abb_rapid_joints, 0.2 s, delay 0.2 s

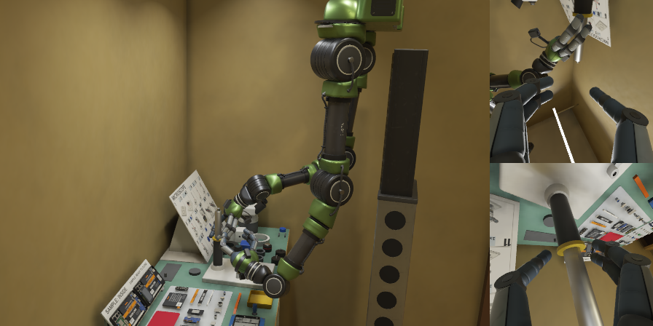R joints -39 0 81 -37 -46 -62, 492 97 927, 34 59 -73, -74 65 18, 60, tips 0 -39 146, 12 39 147, -12 37 147. L joints 41 -7 43 133 -86 129, 382 205 988, 55 -74 38, 78 62 6, 54, tips 0 36 145, 12 -35 146, -12 -35 146. Torso joints 832. Base. Camera -105 1579 1591, 31 -92 -23, -95 -32 3
T_ROB_R: MoveAbsJ [-39.2,-0.5,80.8,-37.5,-45.8,-62.4], vmax, fine, tool0;
T_ROB_R: g_MoveTo 59.9;
T_ROB_R: Set_thumb [0.0,-39.3,145.9];
T_ROB_R: Set_index [11.5,38.8,146.9];
T_ROB_R: Set_middle [-11.5,36.6,146.7];
T_ROB_L: MoveAbsJ [40.9,-7.2,43.2,132.5,-85.6,129.3], vmax, fine, tool0;
T_ROB_L: g_MoveTo 54.4;
T_ROB_L: Set_thumb [0.0,36.5,144.9];
T_ROB_L: Set_index [11.5,-34.8,146.4];
T_ROB_L: Set_middle [-11.5,-35.1,146.0];
Set_torso [831.9];
Set_base [0.0,0.0,0.0];

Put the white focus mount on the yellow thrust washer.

T_ROB_R: MoveAbsJ [-38.7,-1.9,83.7,-36.3,-46.7,-64.2], vmax, fine, tool0;
T_ROB_R: g_MoveTo 63.1;
T_ROB_R: Set_thumb [0.0,-40.8,145.9];
T_ROB_R: Set_index [11.5,40.4,146.8];
T_ROB_R: Set_middle [-11.5,38.9,146.7];
T_ROB_L: g_MoveTo 54.6;
T_ROB_L: Set_thumb [0.0,36.7,145.0];
T_ROB_L: Set_middle [-11.5,-35.4,146.1];
